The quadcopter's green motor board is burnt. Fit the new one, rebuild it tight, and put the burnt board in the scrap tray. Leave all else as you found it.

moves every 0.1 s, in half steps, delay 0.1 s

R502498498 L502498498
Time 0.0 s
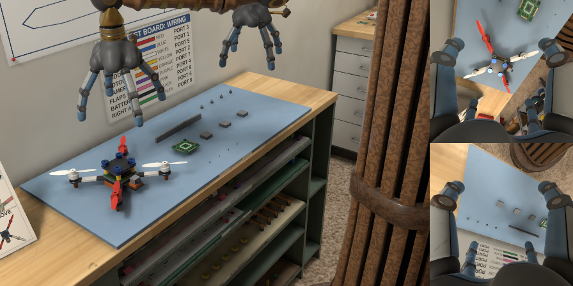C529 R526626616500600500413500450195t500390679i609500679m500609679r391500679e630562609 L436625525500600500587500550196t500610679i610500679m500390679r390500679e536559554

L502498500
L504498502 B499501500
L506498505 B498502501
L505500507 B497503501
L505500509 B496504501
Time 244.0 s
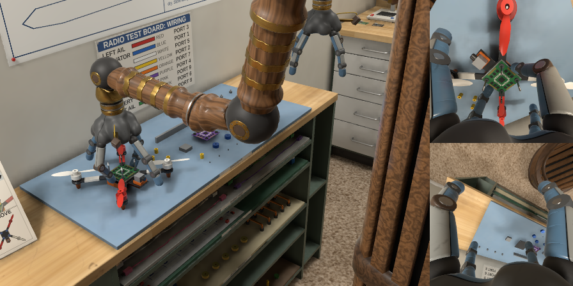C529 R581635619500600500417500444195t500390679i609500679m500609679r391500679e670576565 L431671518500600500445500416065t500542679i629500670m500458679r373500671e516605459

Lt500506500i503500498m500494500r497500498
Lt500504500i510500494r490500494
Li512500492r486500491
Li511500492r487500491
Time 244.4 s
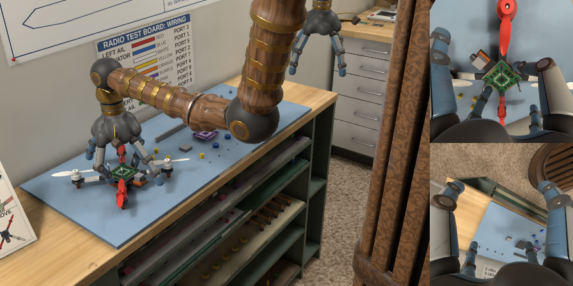C529 R581635619500600500417500444195t500390679i609500679m500609679r391500679e670576565 L431672518500600500445500416075t500547679i633500668m500453679r369500668e516605459

L498494496i506500494r492500494
L498486496i505500496r496500496
L500474498
L500458498r497500497
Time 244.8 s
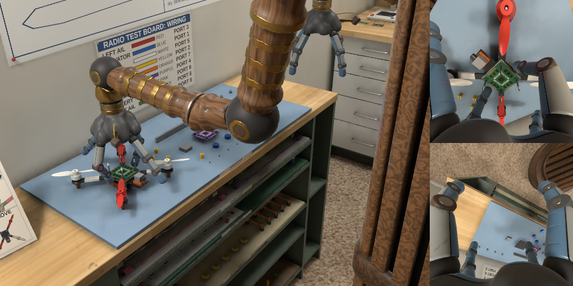C529 R581635619500600500417500444195t500390679i609500679m500609679r391500679e670576565 L431670518500600500445500416076t500548679i644500659m500452679r356500660e516605459

L500448498
L500446498
L500456498
L500470498r496500496
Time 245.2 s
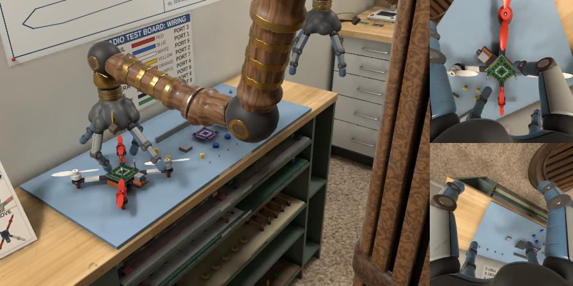C529 R581635619500600500417500444195t500390679i609500679m500609679r391500679e670576565 L431660518500600500445500416076t500548679i646500658m500452679r357500660e516604460

L498484498r496500496
L498492496
L500498496r497500497
hold
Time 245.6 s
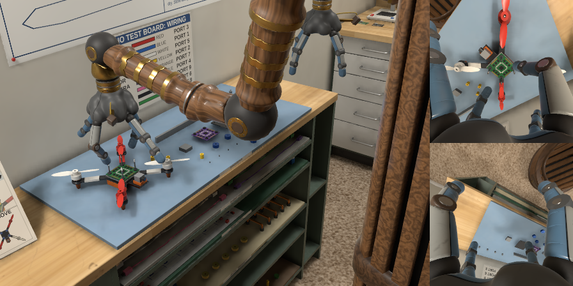C529 R581635619500600500417500444195t500390679i609500679m500609679r391500679e670576565 L431656518500600500445500416076t500548679i646500658m500452679r357500660e516604461

hold
Lr497500497
Lt500501500r495500496
Lt500509502i495500504m500491502r500500499
Lt500529505i484500512m500471505r512500508
Lt500545503i472500517m500452502r526500516
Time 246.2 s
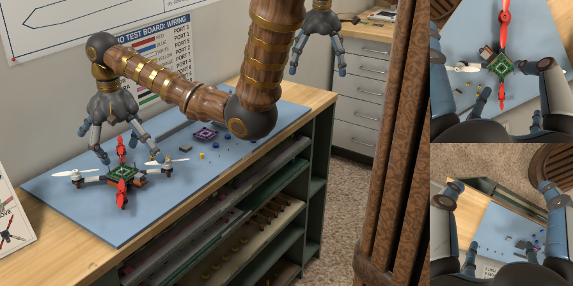C529 R581635619500600500417500444195t500390679i609500679m500609679r391500679e670576565 L431656518500600500445500416086t500553681i643500660m500447680r357500660e516604461

Lt500550497i470500516m500449497r530500516
Lt500532495i479500510m500464494r522500511
Lt500519496m500482496
Lt500507498i496500502
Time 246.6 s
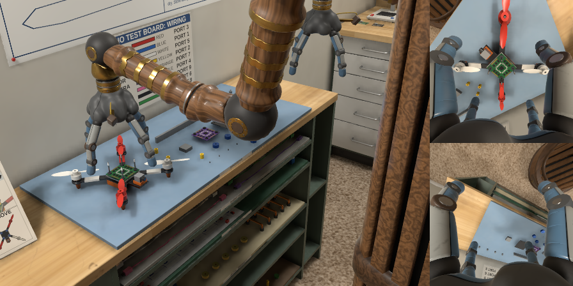C529 R581635619500600500417500444195t500390679i609500679m500609679r391500679e670576565 L431656518500600500445500416193t500606680i612500678m500394680r388500677e516604461

hold
Lt500499500
L500498498500498500500t500495500i497500500m500503500r504500500
L502498500500492500500t500489500i491500500m500509500r509500500
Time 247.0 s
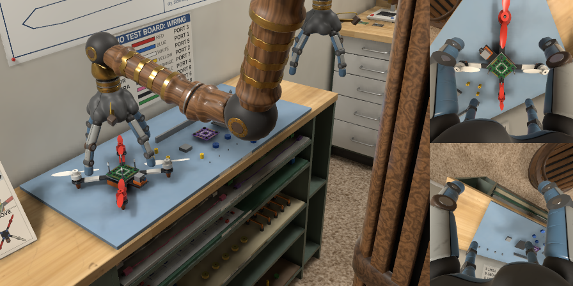C529 R581635619500600500417500444195t500390679i609500679m500609679r391500679e670576565 L431656518500600500446500416196t500610679i610500679m500390679r390500679e516604461

L504500504500484500500t500488500i488500500m500511500r512500500
L509500513500470500500t500490500i489500500m500511500r512500500e506494519
L512500519500454500500t500493500i489500500m500511500r512500500e510494525
L518500528500436500500t500495500i489500500m500511500r512500500e512492527
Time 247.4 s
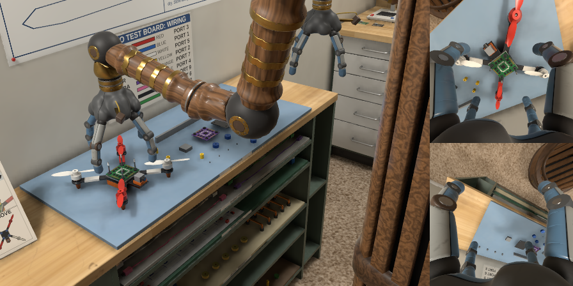C529 R581635619500600500417500444195t500390679i609500679m500609679r391500679e670576565 L432656521500600500462500408173t500596679i596500679m500403679r404500679e517604462

L521500534500420500500t500495500i489500500m500511500r512500500e513490531
L525498538500412500500t500494500i489500500m500511500r512500500e517488536
L527500539500410500500t500493500i489500500m500511500r512500500e519488538
L525502538500408500500t500492500i489500500m500511500r512500500e520486540
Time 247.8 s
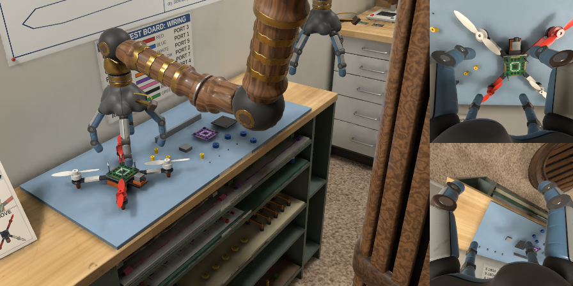C529 R581635619500600500417500444195t500390679i609500679m500609679r391500679e670576565 L438656530500600500530500405150t500588679i581500679m500419679r421500679e521602469

L525508538500408500500t500491500i488500500m500511500r512500500e520484540
L525512538502408498500t500491500i488500500m500511500r512500500e522482542
L525518536502406500500t500491500i488500500m500512500r512500500
L523522534500410500500t500491500i488500500m500512500r512500500
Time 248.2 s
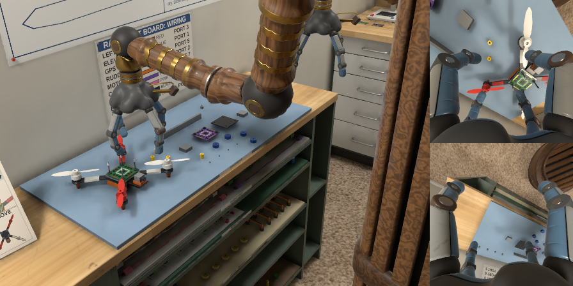C529 R581635619500600500417500444195t500390679i609500679m500609679r391500679e670576565 L442658538500600501580500441129t500578679i569500679m500430679r433500679e525599475

L519524532500418500500t500491500i488500500m500512500r512500500
L516524526500430500500t500489500i488500500m500512500r512500500
L512522517500446500500t500488500i487500500m500513500r512500500
L509514511500464500500t500488500i487500500m500513500r512500500e510486525
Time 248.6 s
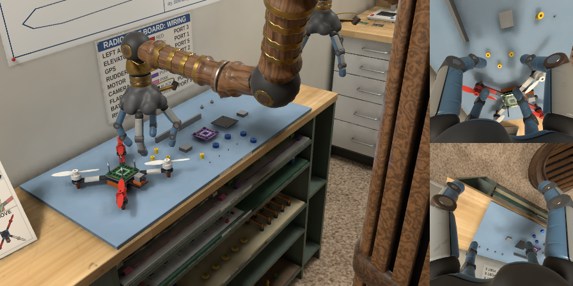C529 R581635619500600500417500444195t500390679i609500679m500609679r391500679e670576565 L446664545500600500600500495102t500566679i555500679m500444679r447500679e530596482

L506510505500480500500t500487500i487500500m500513500r512500500
L502504502502490500500t500487500i487500500m500513500r512500500
Lt500487500i487500500m500513500r512500500
Lt500487500i487500500m500514500r513500500
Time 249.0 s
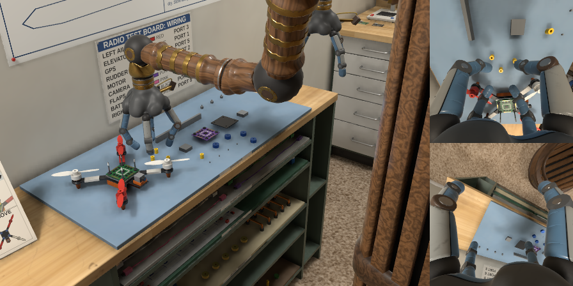C529 R581635619500600500417500444195t500390679i609500679m500609679r391500679e670576565 L447666546500600500599500510066t500547679i538500679m500462680r463500679e532594485

Lt500487499i487500499m500514499r513500499
Lt500487499i487500499m500514499r512500499
Lt500487499i494500499m500507499r506500499
Lt500489500i495500500m500505500r505500500
